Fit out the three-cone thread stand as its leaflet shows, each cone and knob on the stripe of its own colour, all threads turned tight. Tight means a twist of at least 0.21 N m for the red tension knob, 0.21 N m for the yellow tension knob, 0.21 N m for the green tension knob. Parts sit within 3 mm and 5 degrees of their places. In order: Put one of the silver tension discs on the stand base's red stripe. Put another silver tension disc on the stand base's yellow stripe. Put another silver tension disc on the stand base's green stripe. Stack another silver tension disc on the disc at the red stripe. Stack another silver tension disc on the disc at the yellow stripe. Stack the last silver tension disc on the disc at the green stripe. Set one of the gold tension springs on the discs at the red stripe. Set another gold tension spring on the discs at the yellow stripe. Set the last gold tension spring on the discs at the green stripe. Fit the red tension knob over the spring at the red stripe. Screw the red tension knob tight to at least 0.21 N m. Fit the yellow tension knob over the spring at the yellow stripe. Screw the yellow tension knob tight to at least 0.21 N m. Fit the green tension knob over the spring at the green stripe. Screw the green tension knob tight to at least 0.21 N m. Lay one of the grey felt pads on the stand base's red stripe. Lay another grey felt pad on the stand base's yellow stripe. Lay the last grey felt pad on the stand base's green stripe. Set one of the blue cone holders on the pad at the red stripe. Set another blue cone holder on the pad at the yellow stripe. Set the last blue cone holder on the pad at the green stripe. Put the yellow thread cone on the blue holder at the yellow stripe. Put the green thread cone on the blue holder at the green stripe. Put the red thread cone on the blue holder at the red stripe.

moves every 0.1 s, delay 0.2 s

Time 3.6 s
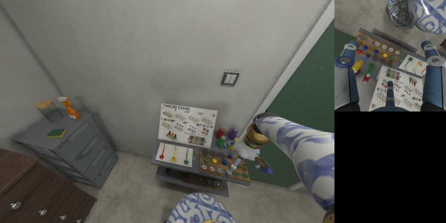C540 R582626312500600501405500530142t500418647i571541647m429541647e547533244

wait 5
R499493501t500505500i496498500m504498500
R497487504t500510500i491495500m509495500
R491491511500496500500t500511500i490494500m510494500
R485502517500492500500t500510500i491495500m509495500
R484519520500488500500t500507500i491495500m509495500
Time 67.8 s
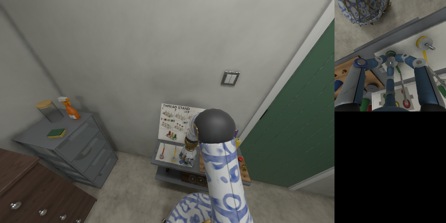C540 R535683342500600500462500592022t500483645i518510646m484510645e531552297

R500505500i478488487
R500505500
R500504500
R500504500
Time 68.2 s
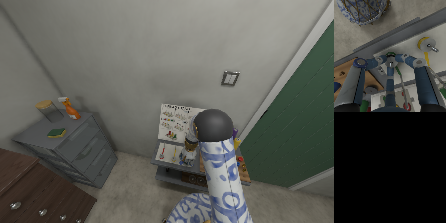C540 R535685342500600500462500592022t500483645i518510646m484510645e531554298

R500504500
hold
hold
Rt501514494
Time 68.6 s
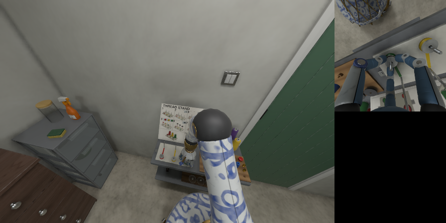C540 R535686342500600500462500592022t500483645i518510646m484510645e531554299

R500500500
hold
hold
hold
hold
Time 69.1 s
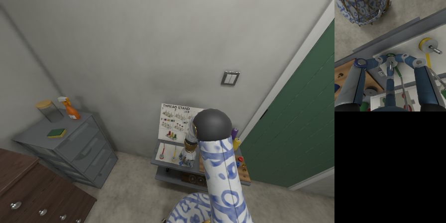C540 R535686342500600500462500592022t500483646i518510646m484510645e531554299

Rt501511495i483491491m515494493
R500500500500499500500t500504498i494497497m505498498
Rt500499500i501500500m499500500
R500498500500499500500t500499500i501500500m499501500
R500491500t500498500i501501500m499501500
R503482499500499500500t500498500i501501500m499501500
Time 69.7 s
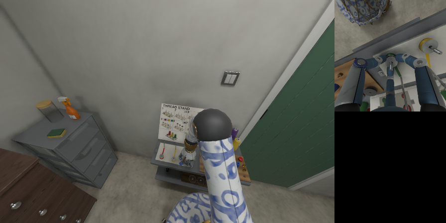C540 R535686342500600500461500592026t500481646i520511647m482511646e531554299

R512475497500496500500t500494500i504503500m496503500
R522472495500492500500t500494500m495503500
R536479494500489500500m496502500
R547489494500488500500i501500500m498501501
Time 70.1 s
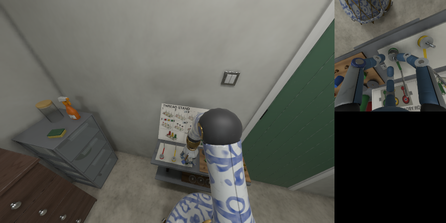C540 R540676341500600501455499589035t500476646i523514647m479513646e535548292

R552497494499488500500t500499500i500499500
R553501494499488500500
R553504495500488500500
R553504495500488500500
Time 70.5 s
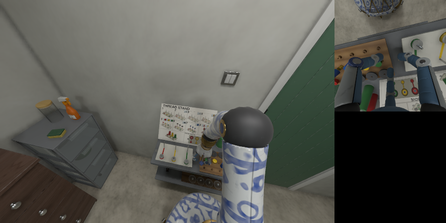C540 R562674338500600500440500580038t500473646i524513647m477514647e548546291

R553504495500487500500
R553504496500487500500e527507504
R553504496500488499500
R552504495500488499500
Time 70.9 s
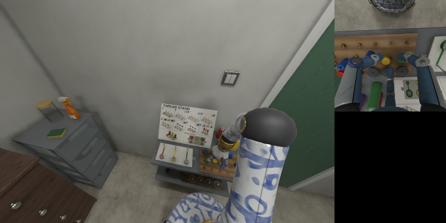C540 R585675336499600500426499567038t500473646i524513647m477514647e561549293

R548505495501490500500
R542506496501492500500
R527506498500495499500
R512506499
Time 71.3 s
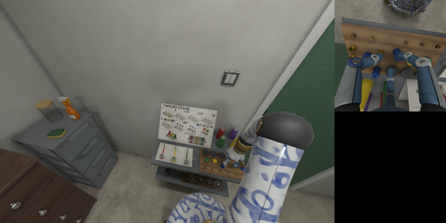C540 R606678334499600500416499555038t500473646i524513647m477514647e573553293

R503504500
hold
hold
hold
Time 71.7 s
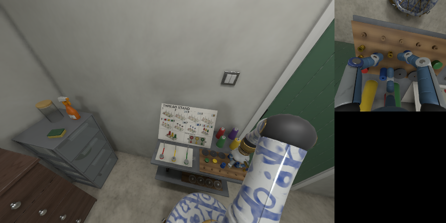C540 R610679334500600500415500553038t500473646i524513647m477514647e576555294

hold
R500502500t500504500i495498500m505497500
R500504500
R500504500t500504500m505497500
R500504500t500504501i496498500m504497500
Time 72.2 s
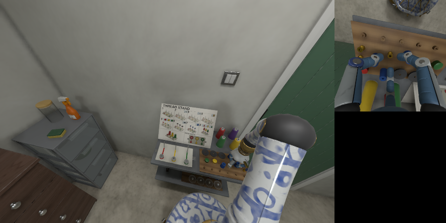C540 R610680334500600500415500553032t500476646i521512647m480512647e576555295

R500504500t500501500i498499499m502498499
R500506500t500507497i491494496m509494495
R500510499t500502499i498498499m503498499
R500514499t500508497i492495496m509495496
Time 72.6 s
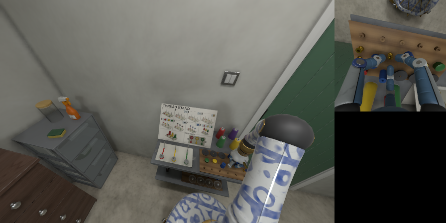C540 R610682334500600500415500553022t500480646i516510646m485509646e577556296

R500513500t500511495i487493493m513493493
R500509500t500498501i501501501m498501501
R500505500t500494503i507504504m491505504
Rt500492505i509506506m488507506
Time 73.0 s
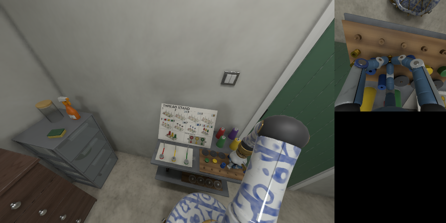C540 R610687334500600500415500553005t500487643i509505642m493504642e578559298

Rt500495503i508505504m490506505
Rt500499500i502501501m497502501
Rm501500500
Rt500502499i498499499
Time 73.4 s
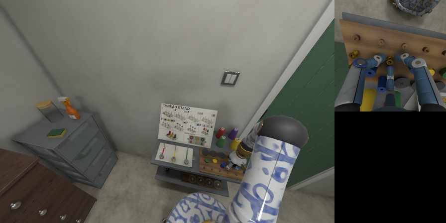C540 R610688334500600500415500553027t500479647i518511647m481511648e579559298

Rt500505500i494497499m506497499
hold
Rt500505500m505497500
Rt500505500i496498500m504497500
Rt500505500i496498500m504497500
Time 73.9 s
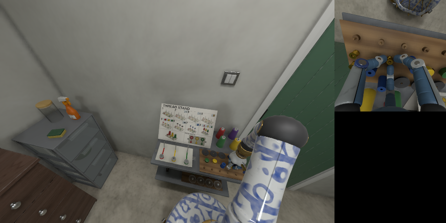C540 R610688334500600500415500553015t500484647i513508646m486508647e579559298

Rt500499500i501500500m505497500
Rt500503498i496497498m504497498
Rt500509496i490493494m510494494
Rt500513494i485491491m513493491
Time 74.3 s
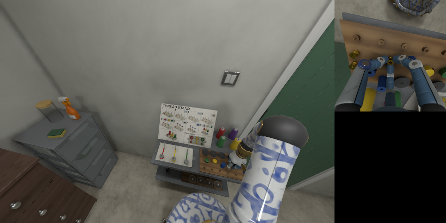C540 R610688334500600500415500553012t500486647i513508647m489506648e579559298

Rt500510495i488493493m510494493
R500496500
R500491500
R495483500i488492493m510494494
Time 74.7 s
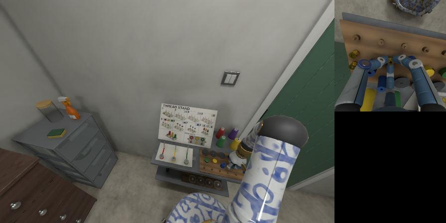C540 R610688334500600500415500553009t500488646i512507646m490506646e578559298

R487475501
R474474503
R461478504t500510495i487491492m512494493
R452485505t500512494i485490491m513493492e468485494
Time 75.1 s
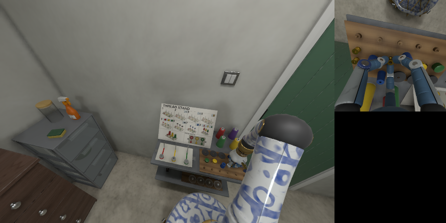C540 R606680334500600500415500553009t500488646i512507646m490506646e572553293

R448491506i484490490m514492491
R447494507t500513493
R447496506
R447497506
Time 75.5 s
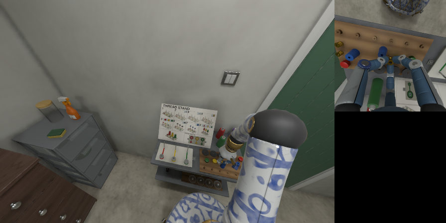C540 R585674336500600500415500553009t500488646i511507646m490506646e559547291

R447498508
R447499509
R447499509
R448499509
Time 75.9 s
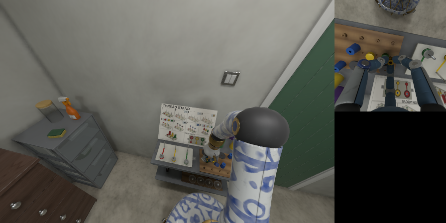C540 R561673340500600500415500553009t500488646i511507646m490506646e548546291

R448500508
R448500509500500500500e472505503
R447500509i484489490
R447500509
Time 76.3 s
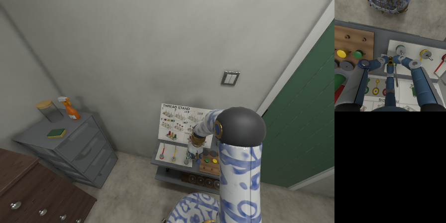C540 R538673343500600500415500553009t500488646i511507646m490506646e537548292

R448500509
R447501509
R447501509
R451501508
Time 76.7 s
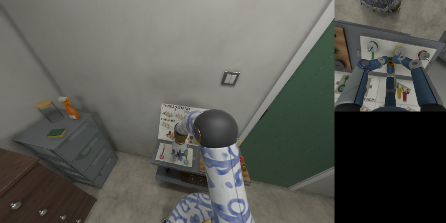C540 R515673347500600500416500554009t500488646i511507646m490506646e526551294

R457501507
R468503505
R483504503
R494504501t501512494i484488489m514493492
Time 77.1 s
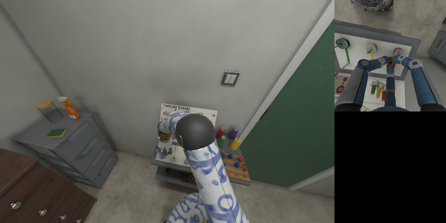C540 R494673351500600500415500553009t500488646i511507646m490506646e517556296

hold
R500500500
hold
hold
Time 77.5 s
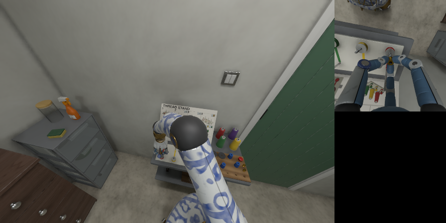C540 R492675351500600500415500553009t500488646i512507646m491506646e516557296

hold
R501500500
R502501502
hold
R501502501
R500502500
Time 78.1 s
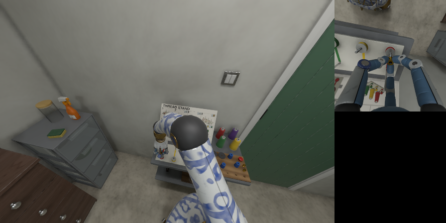C540 R492675352500600500415500553009t500488646i512507646m491506646e516558297

R500502500
R500502500
R500502500
R500502500
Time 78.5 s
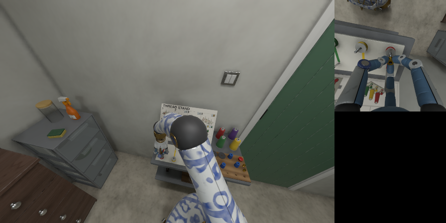C540 R492676352500600500415500553009t500488646i512507646m491506646e516558297

R500502500
R501502500
R501502500t501513493i483489489m513493493
R500502500
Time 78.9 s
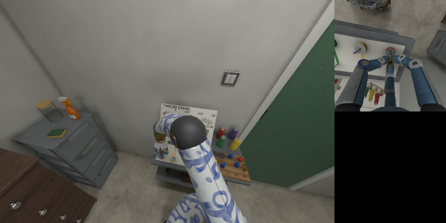C540 R492677352500600500415500553009t500488646i512507646m491506646e516559298

R500504500
R500505500
R500505500
R500505500
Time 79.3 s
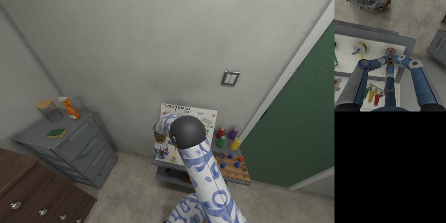C540 R492678352500600500415500553009t500488646i511507646m490506646e516560298

R501505500
R501505500
R500504500t501513493
R500504500t501512493
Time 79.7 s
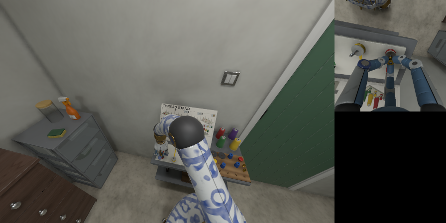C540 R492681352500600500415500553009t500488646i511507646m490506646e515561299

R500505500t501512493
R500504500t501512494
Rt501512494
Rt501512494
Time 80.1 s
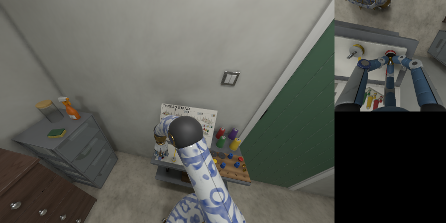C540 R492683352500600500415500553009t500488646i511507646m490506646e515562300

R501500500t501513494
Rt501513494
Rt501513494m512492493
Rt501510495i487491492m509494495
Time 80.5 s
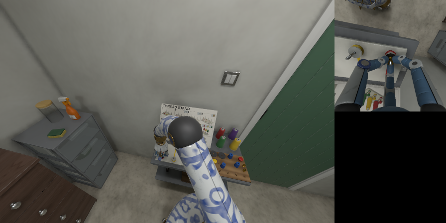C540 R492683352500600500415500553009t500488646i511507646m490506646e515562300

Rt500503498i496497497m503498498
Rt500499500i501500500m500501500
R500499500500499500500t500499500i501501500m499501500
R500498500t500498500i501501500m499501500
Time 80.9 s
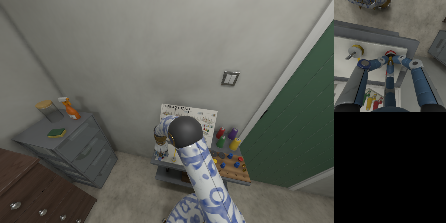C540 R492683352500600500415500553011t500487647i513508646m489506647e515562300

R503493498t500498500i502501500m498501500
R508487496t500496500i503502500m497502500
R520483490500499500500i503502500e510483487
R533482485500498500500i502501499
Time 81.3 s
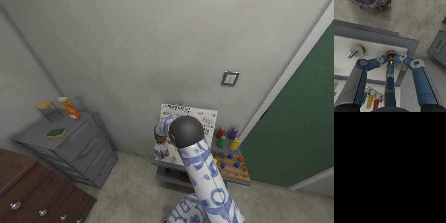C540 R494680351500600500415500553017t500484647i516510647m487508647e516559299

R543484482500498500500i500500499m498501500
R550488484500497500500i500499500m498501500
R552493486499497500500
R553498488499497499500
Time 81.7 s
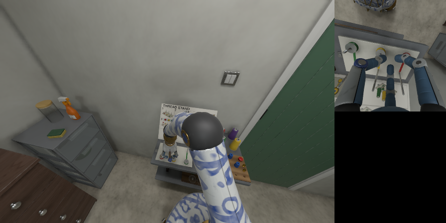C540 R511674344499600501413499550021t500482647i517510646m485509647e526550292

R553502490499497499500t500499500m499500500
R553504492500497500500
R554505494500497500500
R554506494
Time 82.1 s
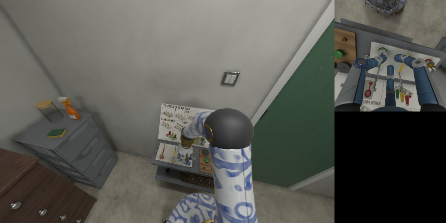C540 R534674340499600501411499546022t500481647i517510647m484509647e538547291

R552506494500498499500
R551505494500497499500e522502503
R552501493500497500500e522501500
R553498493500497500500e525500497
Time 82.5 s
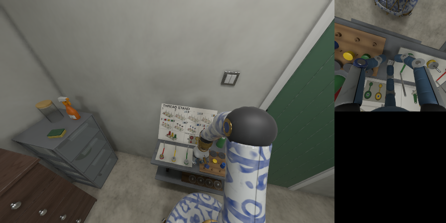C540 R558677337500600500409499542022t500481647i517510647m484509647e550547292

R553497492500497499500
R553499492500497499500
R554500493500497500500
R554501493500497500500
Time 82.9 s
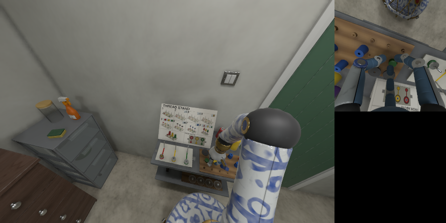C540 R581676334500600500407500538022t500481647i517510647m484509647e561547290

R553501493500497499500
R553501493500497499500
R554502493
R554502493500498500500
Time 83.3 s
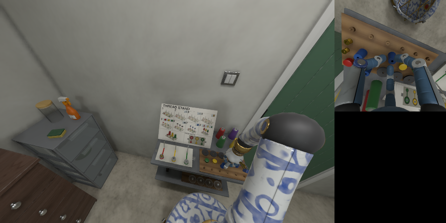C540 R605676331500600500406500533022t500481647i517510647m484509647e574551290

R549502494500498500500
R542503495500498499500e520513501
R528505497e512510503
R513507498
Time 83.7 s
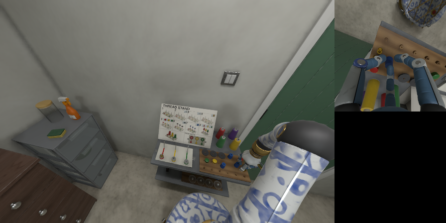C540 R626677328499600500405499531022t500481647i517510647m484509647e586556289

hold
hold
hold
R500500500
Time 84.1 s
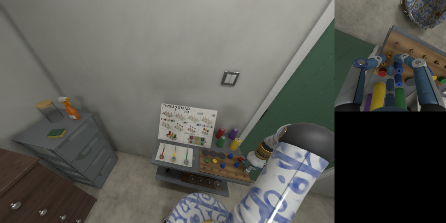C540 R630679327500600500405500530022t500481647i517509647m484509647e588558290

hold
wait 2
R500505501
R501511501
R501516501
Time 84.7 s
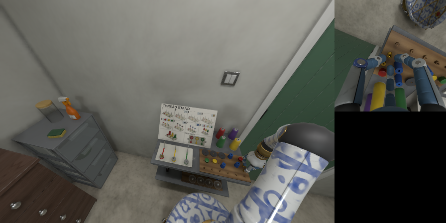C540 R630680328500600500405500530022t500481647i517509647m484509647e588559290

R501518501
R500515500
R500509500
R500504500
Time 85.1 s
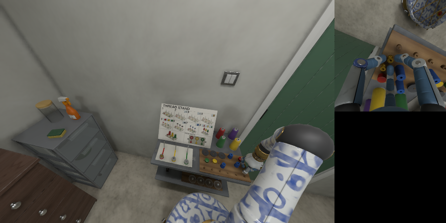C540 R630687328500600500405500530022t500481647i517509647m484509647e591563293

R500501500
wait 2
Rt500505500i496498500m505497500
hold
Rt500505500i496498500
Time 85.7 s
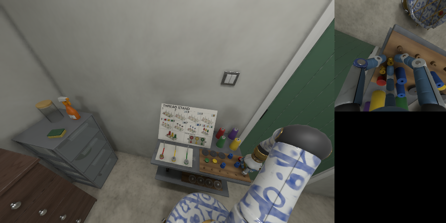C540 R630688328500600500405500530022t500481647i517509647m484509647e591563293

Rt500505500i495497500m505497500
Rt500505500m505497500
Rt500503498i497498498m504498498
Rt500507496i491495494m510494494
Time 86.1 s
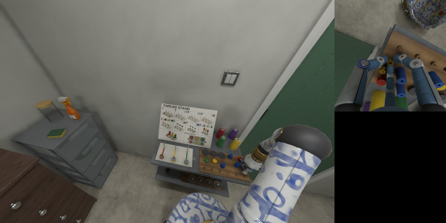C540 R630688328500600500405500530012t500487647i513507647m488507647e591563293

Rt500512493i485491490m515491489
R500497500t500513493i484491490m516490489
R500491500
R495483500m514491491
